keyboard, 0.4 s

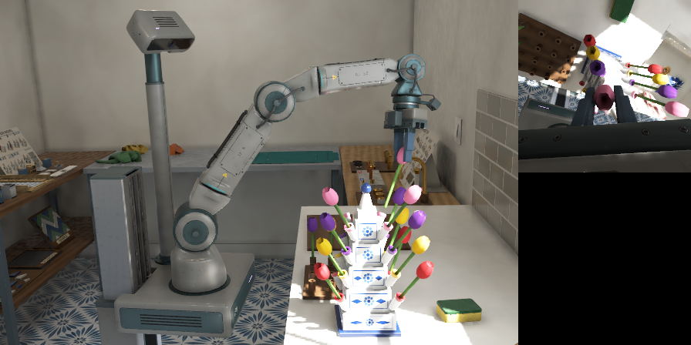R 354 291 1355, -10 97 -22, 44 -15 -88, 24. Base. Camera 1608, -1 23 97, 100 4 0

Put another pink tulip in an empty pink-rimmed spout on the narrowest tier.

> f2 s2 x2
